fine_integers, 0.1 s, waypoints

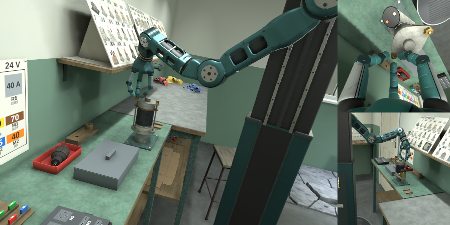R 48 -552 223, 2 -6 -100, 79 61 -2, 23, tips 0 -20 153, 17 10 152, -17 10 153. Base. Camera 821 -28 462, -86 -41 -31, -47 86 18
4758,-55234,22286,13646,27744,-675,2345,0,-2018,15263,1728,998,15210,-1727,997,15258,0,0,0

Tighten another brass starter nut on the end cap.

4749,-55234,21688,4315,30749,-958,2308,0,-2029,15286,1802,994,15173,-1687,985,15166,-10,0,-2
